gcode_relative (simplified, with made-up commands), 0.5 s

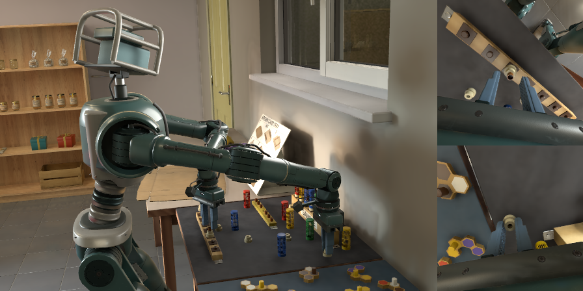R 588 -251 35, 0 0 -100, -1 100 0, 18. L 272 -43 66, 0 0 -100, -50 87 0, 35. Base. Camera 92 -1508 670, 15 96 -23, 99 -16 -5

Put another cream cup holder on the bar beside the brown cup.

T1 G91 G1 X-59.9 Y31.1 Z60.9 A0.0 B0.3 C6.0 S12.7
T2 G91 G1 X2.3 Y84.8 Z21.0 A0.0 B0.1 C-8.6 S35.3
